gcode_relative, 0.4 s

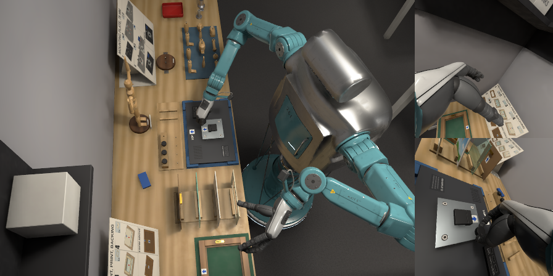R 361 -309 55, 1 0 -100, 86 51 1, 9, tips 11 30 124, 19 62 125, 6 45 69. L 510 310 608, 79 -37 -49, -37 -92 11, 96, tips 15 12 123, 21 -106 124, 4 -106 125. Base. Camera 705 472 1591, -19 -40 -90, -92 38 3

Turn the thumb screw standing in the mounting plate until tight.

T1 G91 G1 X0.0 Y0.0 Z0.0 A0.0 B0.0 C0.0 S11.4
T1 M100 (thumb) -1.7 -18.9 4.2
T1 M100 (index) -3.3 17.7 4.4
